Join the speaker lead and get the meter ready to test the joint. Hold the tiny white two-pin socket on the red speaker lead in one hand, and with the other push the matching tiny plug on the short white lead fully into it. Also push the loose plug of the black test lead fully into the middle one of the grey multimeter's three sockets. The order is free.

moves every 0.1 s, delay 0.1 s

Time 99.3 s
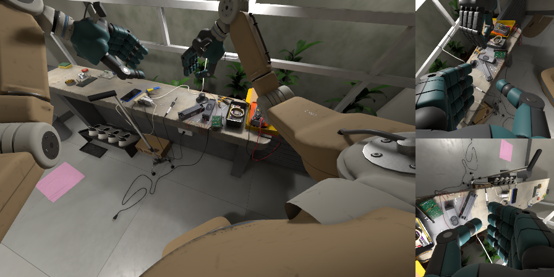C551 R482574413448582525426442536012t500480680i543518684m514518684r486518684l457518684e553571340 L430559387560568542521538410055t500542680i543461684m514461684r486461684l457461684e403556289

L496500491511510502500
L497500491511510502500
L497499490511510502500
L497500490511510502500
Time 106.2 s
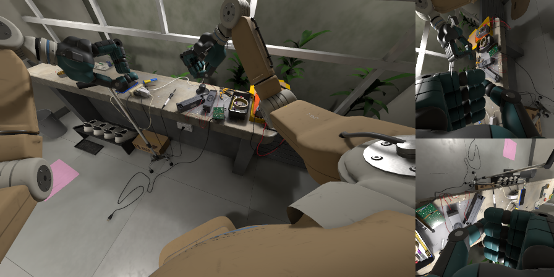C551 R486578407448582524426443535000t500500680i543509645m514509645r486509645l457509645e559574337 L430563370572554544479577440000t500501680i543491645m514491645r486491645l457491645e398573273

R500517499e495519504 L500518498e500518505
R500516499e495519504 L500517499e500518505
R499518498e495520504 L499519499e499519505
R500519498e495521504 L499519498e499520505
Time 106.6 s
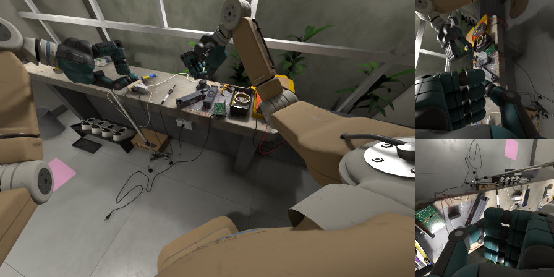C551 R486576408448582525426443536000t500500680i543509645m514509645r486509645l457509645e559573338 L430562372572554544479577440000t500500680i543491645m514491645r486491645l457491645e397573275

R500519499e496521504 L500519498e499521505
R500518499500500500500e496521504 L500519498e499521505
R500519498e496521504 L500520498499500500500e499521505
R499519498e496521504 L499519498e499520505
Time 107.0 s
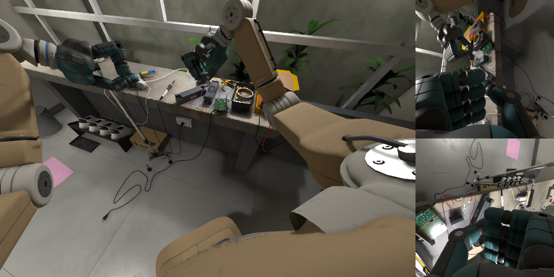C551 R487576404448582524426443535000t500500680i543509645m514509645r486509645l457509645e561574335 L431562367572554544479577440000t500500680i543491645m514491645r486491645l457491645e397574271

R499518498e496521504 L500518498e498520505
R500517499e496521505 L500518498e498521504
R500517499e497521505 L500517498e498522505
R500518499e497522505 L500518498e498522505
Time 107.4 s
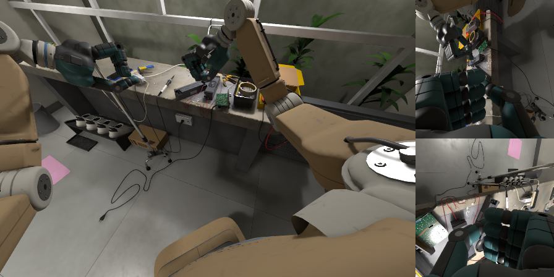C550 R488576406448582525426443536000t500500680i543509645m514509645r486509645l457509645e563574339 L433561370572554543479577439000t500500680i543491645m514491645r486491645l457491645e397574275

R500518498e497522505 L500518498e498523504
R500516498e497521505 L500516498e498522505
R500511498e497518507 L500512498501500500500e497519506
R500506498e496512505 L500507498e498512505
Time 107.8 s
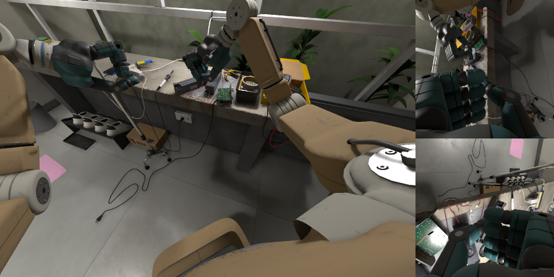C551 R489575404448582524426443536000t500500680i543509645m514509645r486509645l457509645e565574339 L433561367572554543479577439000t500500680i543491645m514491645r486491645l457491645e396575274

Re495506503 Le500504504
R500497498 L500497498
hold
hold
